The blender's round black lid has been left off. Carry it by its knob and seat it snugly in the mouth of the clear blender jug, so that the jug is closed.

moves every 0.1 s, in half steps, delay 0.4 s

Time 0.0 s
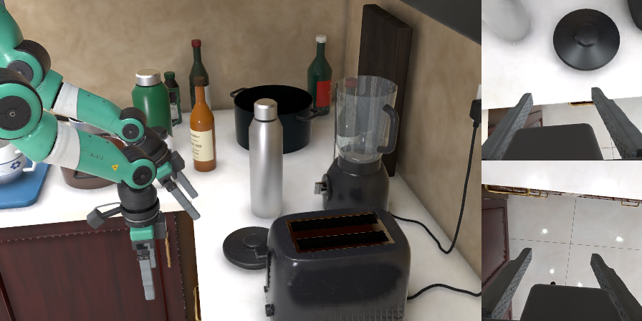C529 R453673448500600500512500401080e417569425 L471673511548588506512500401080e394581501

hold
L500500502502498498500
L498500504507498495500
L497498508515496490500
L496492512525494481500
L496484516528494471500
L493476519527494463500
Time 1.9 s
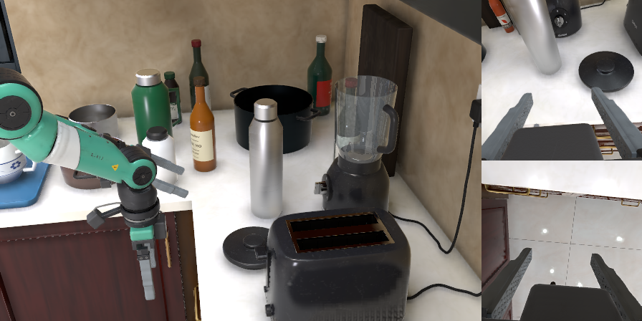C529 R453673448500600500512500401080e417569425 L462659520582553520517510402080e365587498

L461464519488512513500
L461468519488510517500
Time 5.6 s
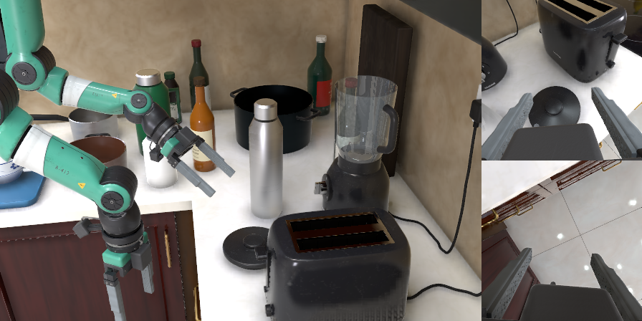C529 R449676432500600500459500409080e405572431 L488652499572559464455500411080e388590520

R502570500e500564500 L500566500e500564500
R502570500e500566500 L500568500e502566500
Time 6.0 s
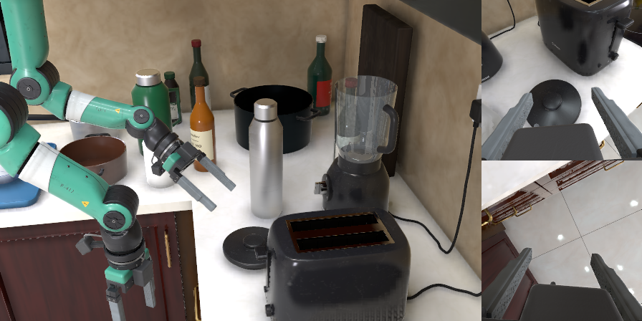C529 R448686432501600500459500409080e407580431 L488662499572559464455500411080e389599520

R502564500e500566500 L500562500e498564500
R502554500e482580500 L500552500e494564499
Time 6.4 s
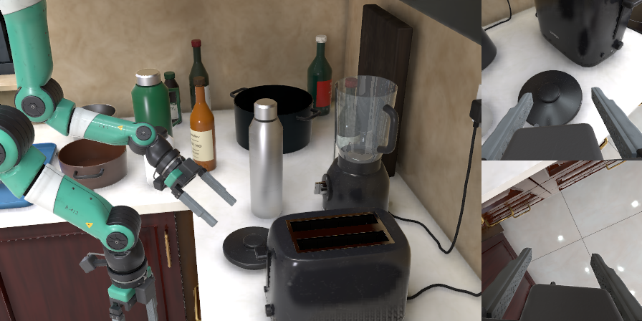C529 R448696432501600500459501409080e407590431 L488672499572559463455500411080e389609520

hold
hold
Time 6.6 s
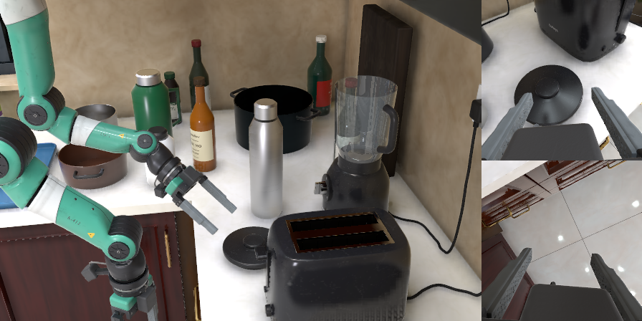C529 R448701432501600500459500409080e407595431 L488677499572559464455500411080e389614520

hold
hold
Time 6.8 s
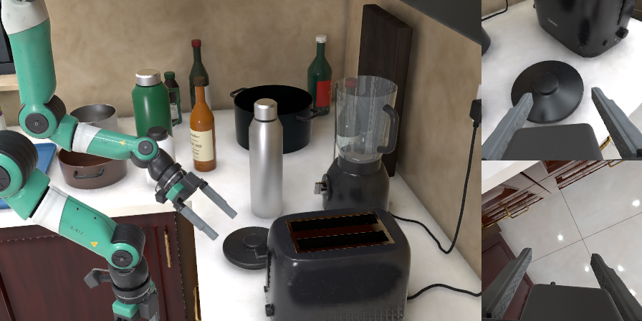C529 R449704432500600500459500409080e405600431 L488680499572559463455500411080e388618520

hold
L512504502500496500500
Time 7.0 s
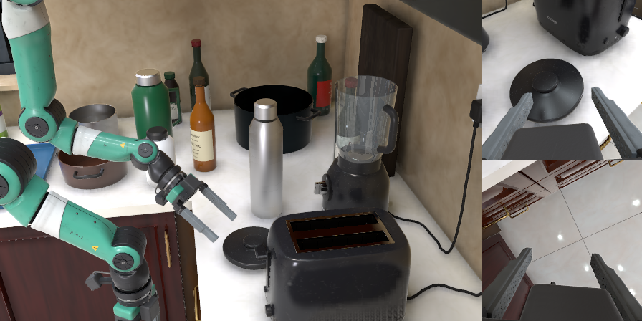C529 R449705432500600500459500409080e405600431 L488680499572559464455500411080e388618520

L526510503500492500493
L552522505500486500500
L574534506500480500489
L584542503500480500500
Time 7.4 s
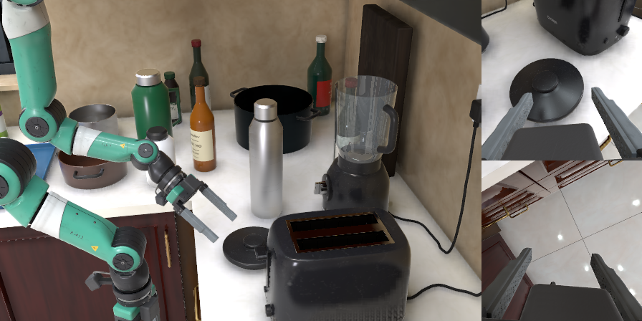C529 R449705432500600500459500409080e405600431 L488680499572559464455500411080e388618520

L581546498500482500500
L561538498
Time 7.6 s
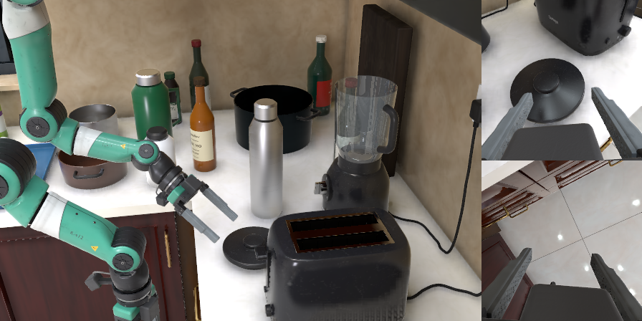C529 R449705432500600500459500409080e405600431 L490681499573559465457500410078e391618521

L541530497
L520518499502496502500
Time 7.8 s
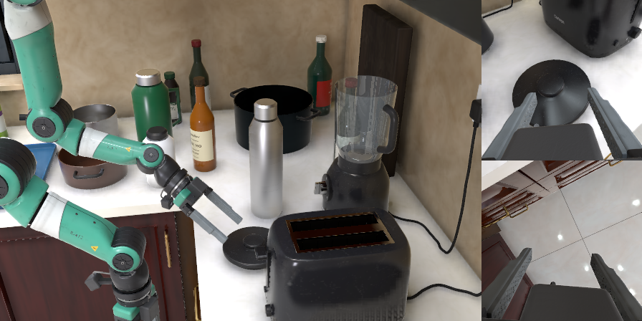C529 R449705432500600500459500409080e405600431 L495684499575559469461500408069e398618521

hold
hold
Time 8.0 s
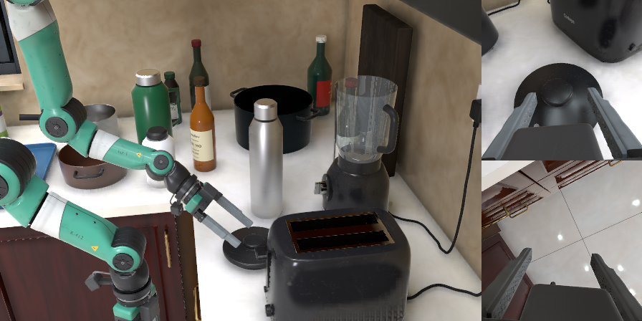C529 R449705432500600500459500409080e405600431 L502687499576558472466500406069e405618520

L502502500500500500500
hold
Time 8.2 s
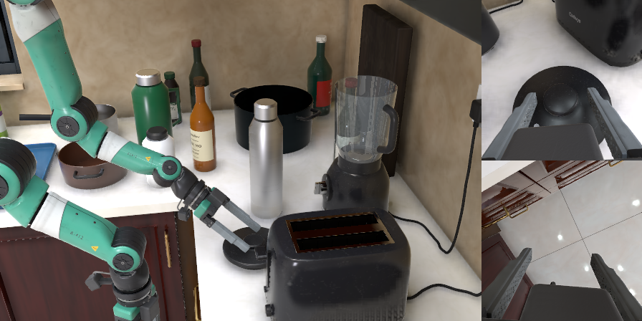C529 R449705432500600500459500409080e405600431 L505689499577558473467500406069e409617520

hold
hold
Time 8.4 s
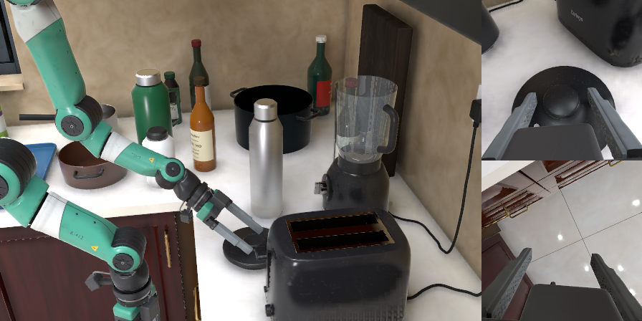C529 R449705432500600500459500409080e405600431 L505690499576559474468500405069e409617519

hold
L500500500500500500460
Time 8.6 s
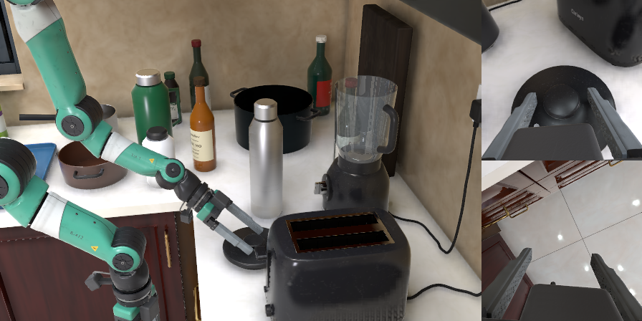C529 R449705432500600500459500409080e405600431 L506690499576559474468500405069e409617520

L500500500500500500460
L500500500500500500460
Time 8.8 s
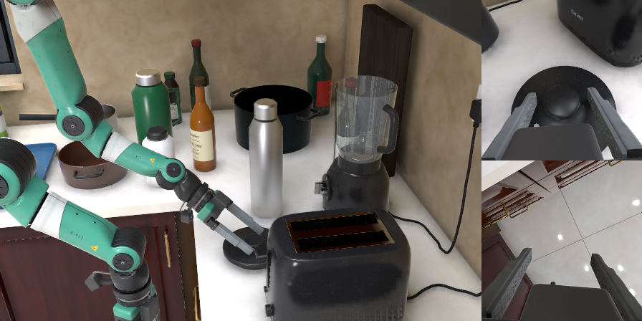C529 R449705432500600500459500409080e405600431 L506690499577559474468500405069e409617520

L500500500500500500460
L500500500500500500490
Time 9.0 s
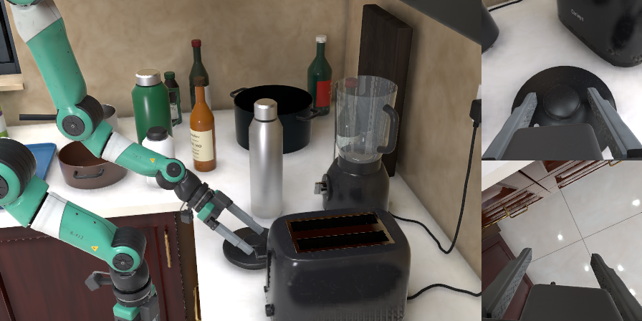C529 R449705432500600500459500409080e405600431 L506690499577559474468500405069e409617520

L502494500500500500490
L504484502500500500490
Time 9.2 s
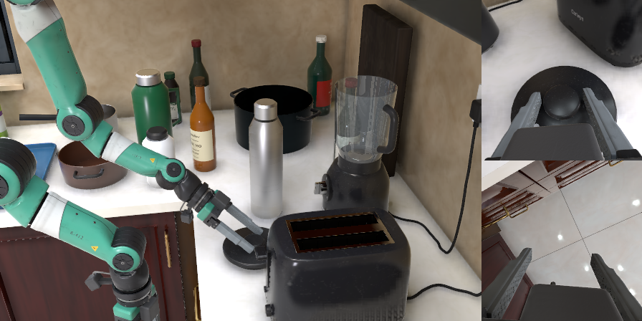C529 R449705432500600500459500409080e405600431 L506690499577559474468500405052e409617520

L511458506
L519432509
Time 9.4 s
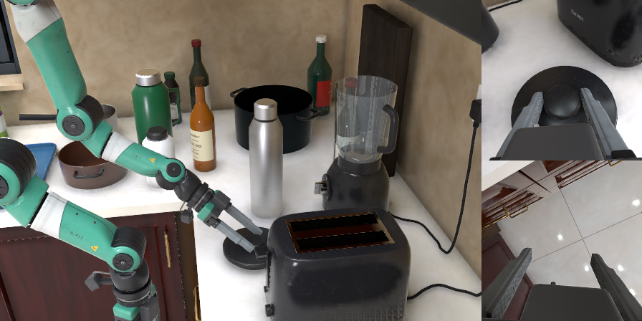C529 R449705432500600500459500409080e405600431 L506690499577559474468500405051e409617520

L530400514
L536380521
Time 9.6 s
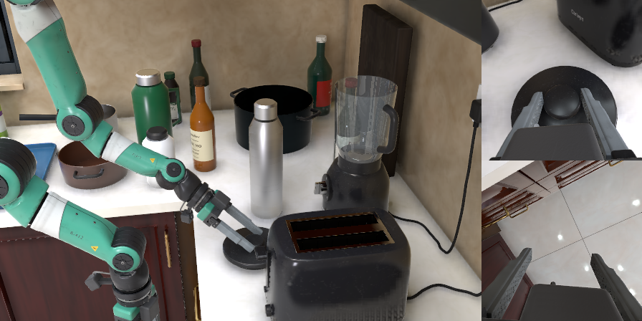C529 R449705432500600500459500409080e405600431 L506690499577559474468500405051e409617520

L539364523
L541358525
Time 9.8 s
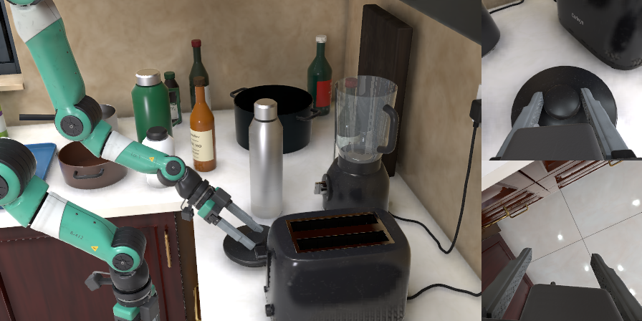C529 R449705432500600500459500409080e405600431 L507686499576559474467500406051e408617520

L543356524
L545354524
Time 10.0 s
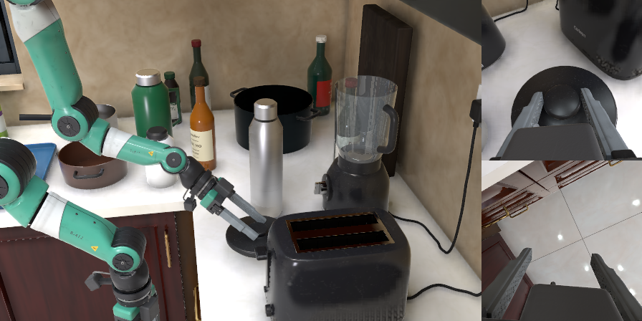C529 R449705432500600500459500409080e405600431 L509678500576559473467500406051e406618520

L547354524
L549356525
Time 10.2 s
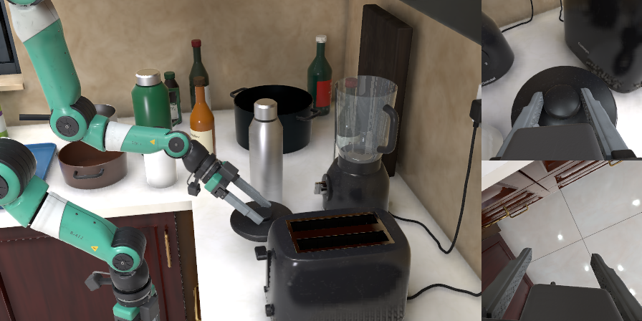C529 R449705432500600500459500409080e405600431 L512667502576559474467500406051e406618520

L549358527
L551358527
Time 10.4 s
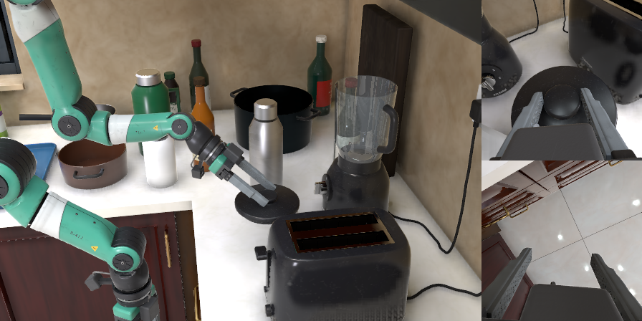C529 R449705432500600500459500409080e405600431 L516656504576559474468500405051e408617521

L553358529
L555360529
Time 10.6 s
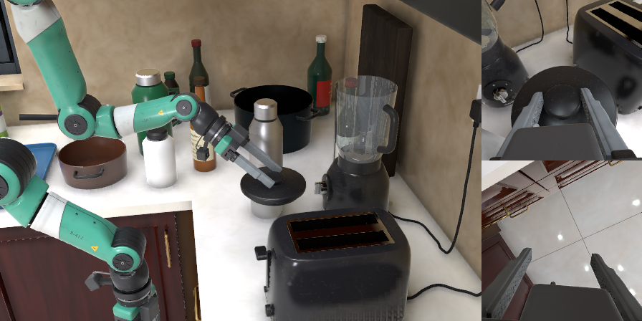C529 R449705432500600500459500409080e405600431 L519645505576559474468500405051e412617521

L558362532
L562364534
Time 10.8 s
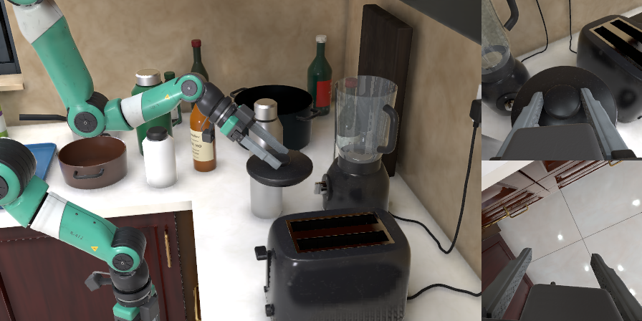C529 R449705432500600500459500409080e405600431 L523635507576559474468500405051e418615522

L567370541
L574380548500498500500
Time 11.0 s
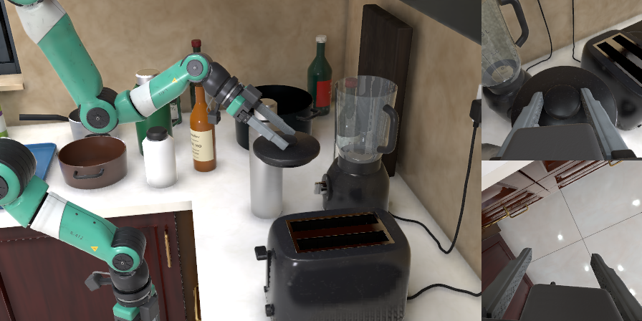C529 R449705432500600500459500409080e405600431 L527624510576559474468500405051e425613523

L591406558500496500500
L606436568500494500500
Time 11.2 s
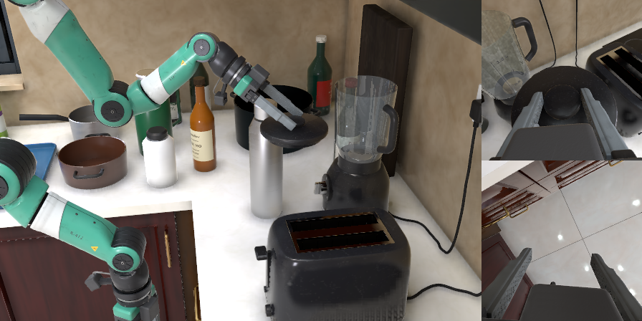C529 R449705432500600500459500409080e405600431 L531614512576559474468500405051e433609524

L622466572500492498500
L626488573500492498500
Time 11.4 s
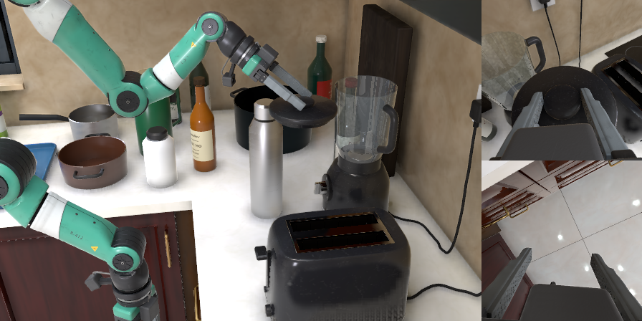C529 R449705432500600500459500409080e405600431 L537605515576559474468500405051e441604526

L622502570500492498500
L611510563500492498500
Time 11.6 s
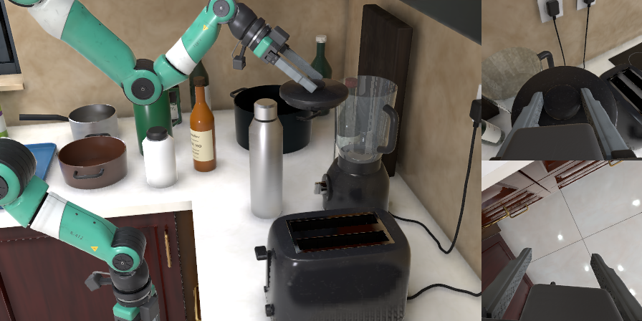C529 R449705432500600500459500409080e405600431 L544599520576559475469500405051e449597529

L584512549
L558510534500494498500
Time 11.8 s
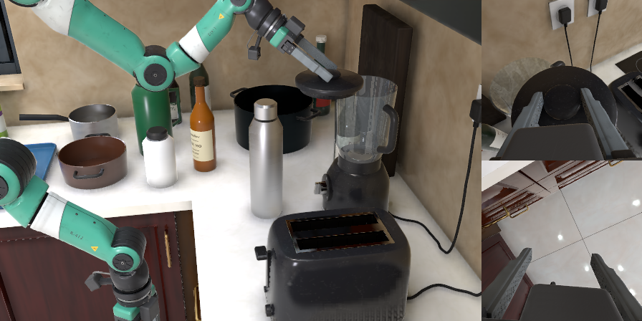C529 R449705432500600500459500409080e405600431 L554597525577559476470500405051e455590531

L532508520
hold
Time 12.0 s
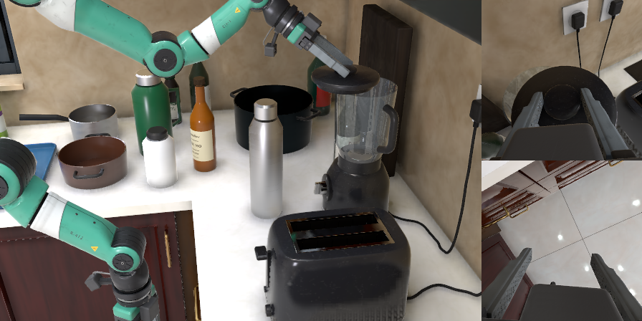C529 R449705432500600500459500409080e405600431 L563597530577559477472500404051e460583534

hold
hold
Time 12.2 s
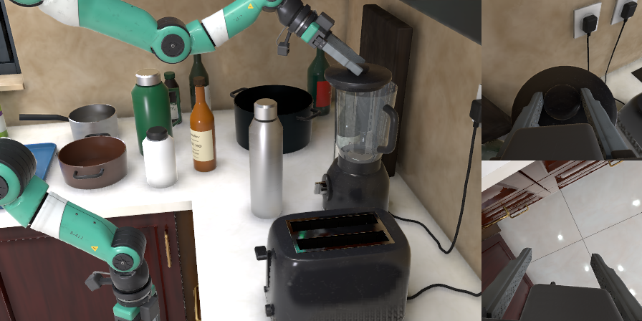C529 R449705432500600500459500409080e405600431 L568598533578559478473500404051e463577535

hold
hold
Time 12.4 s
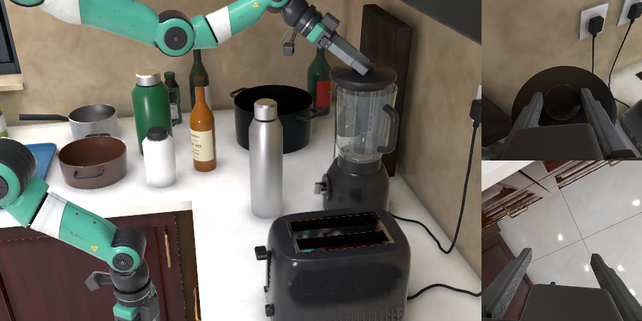C529 R449705432500600500459500409080e405600431 L570599534578558479474500403051e464575535

L508508503
L513514506
L513526506
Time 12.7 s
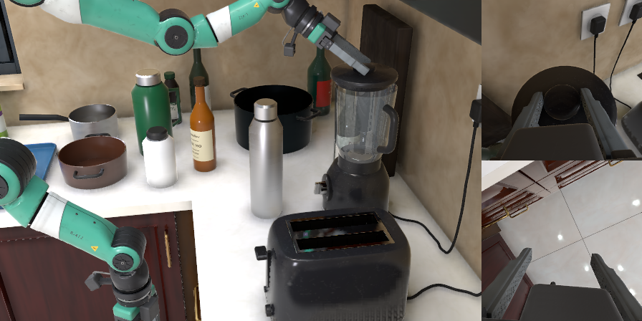C529 R449705432500600500459500409080e405600431 L570599535579558479474500403051e464575535

L507534505
L500544502
L494550501
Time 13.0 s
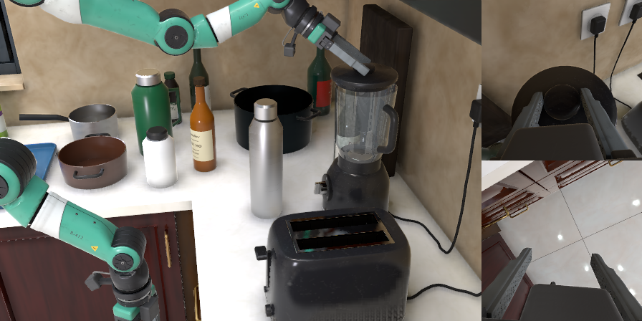C529 R449705432500600500459500409080e405600431 L570599535578558479474500403051e464574536

L492548501
L488552498502500502500
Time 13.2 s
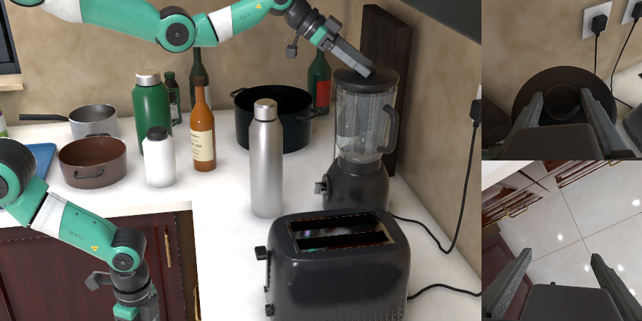C529 R449705432500600500459500409080e405600431 L572601535578558479474500403051e464573536

L488552498
hold
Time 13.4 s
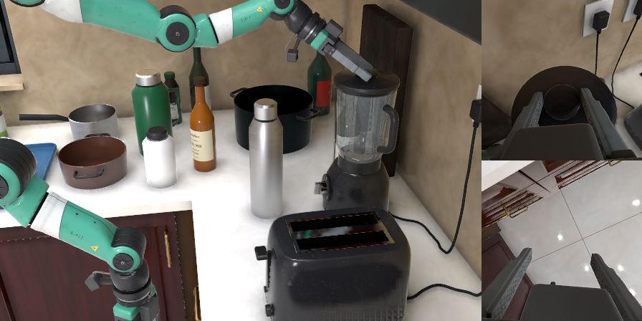C529 R449705432500600500459500409080e405600431 L572604535579558479474500403051e464574536

L488542498
R494502497 L492530499
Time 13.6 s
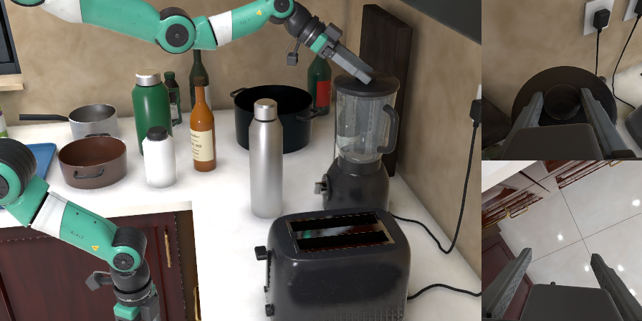C529 R449704432500600500459500409080e405600431 L572604535580557479474500403051e463576536

L494518499
L496508499
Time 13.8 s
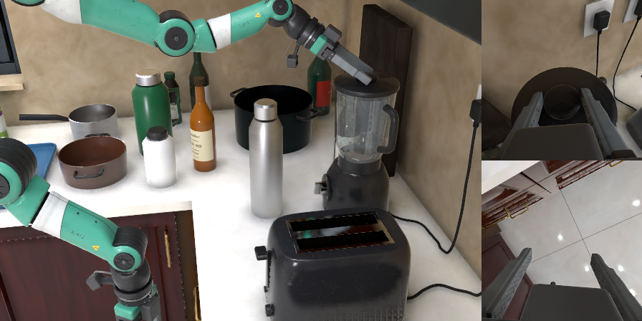C529 R449704432500600500459500409080e405600431 L572604535581555479474500403051e463577536

L496506499
hold
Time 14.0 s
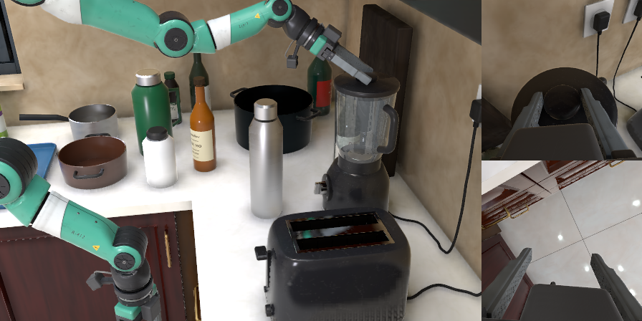C529 R449705432500600500459500409080e405600431 L572604535581555479474500403051e463577536

hold
hold
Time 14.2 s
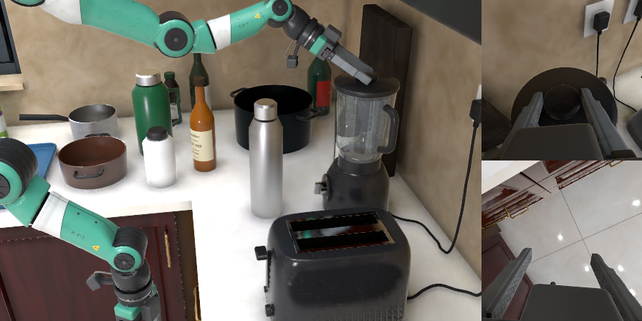C529 R449705432500600500459500409080e405600431 L572604535580555479474500403051e463576536

L498504500499500504513
L500502500499500504521
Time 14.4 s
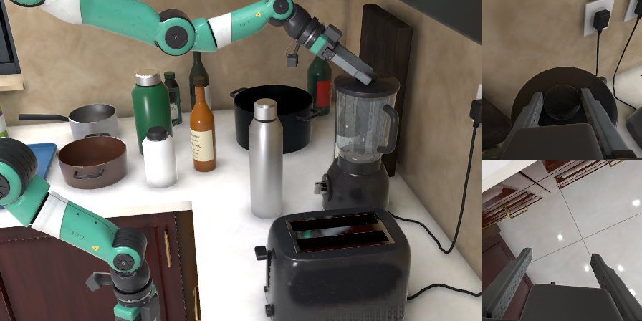C529 R449705432500600500459500409080e406600431 L572604535579557479474500403051e464575536

L500500500
L500498500
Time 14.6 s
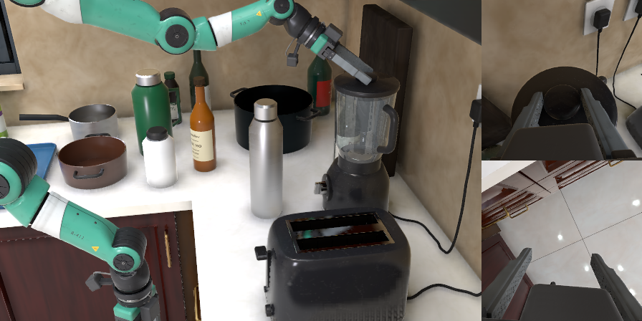C529 R449705432500600500459500409080e406600431 L572604535579557479474500403051e464575536

hold
L498498500500500502504
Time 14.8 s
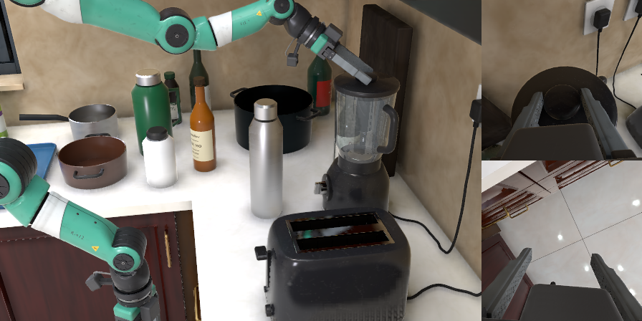C529 R449705432500600500459500409080e406600431 L572604535579557479474500403051e464575536

L488492502
L475482507
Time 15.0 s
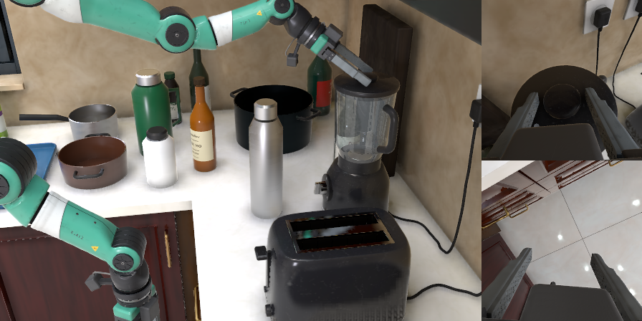C529 R449705432500600500459500409080e406600431 L572605535579558479474500403072e464574536

L446470515
L419460522502500500504
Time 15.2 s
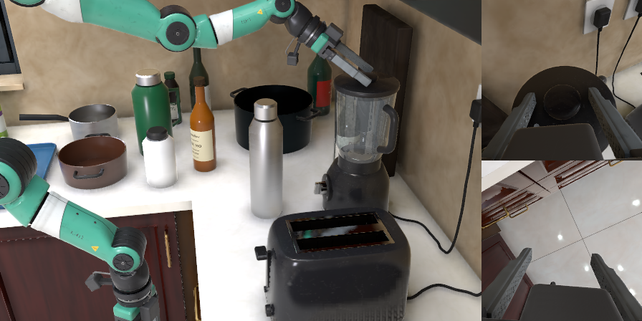C529 R449705432500600500459500409080e406600431 L572605535578559479474500403076e464573536

L395456529
L385456530
